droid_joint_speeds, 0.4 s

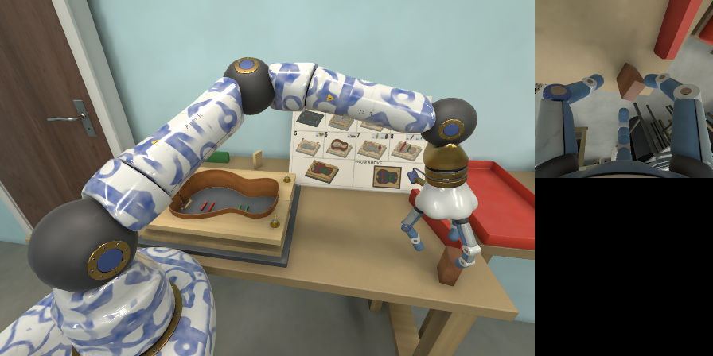R joints 22 65 -74 84 62 64 2, 299 -528 81, -5 -24 -97, -19 -95 25, 65, tips 0 -41 146, 35 20 147, -35 20 146. Torso joints 500. Base. Camera -117 -280 463, 84 20 -51, 21 -98 -4

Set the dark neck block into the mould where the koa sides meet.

[0.05, 0.06, 0.08, -0.01, 0.05, -0.08, -0.01, 0.54, 0.000, 0.000, 0.000, 0.000, 0.000, 0.000, 0.000, 0.000, 0.000, 0.000, 0.000, 0.000, 0.000]
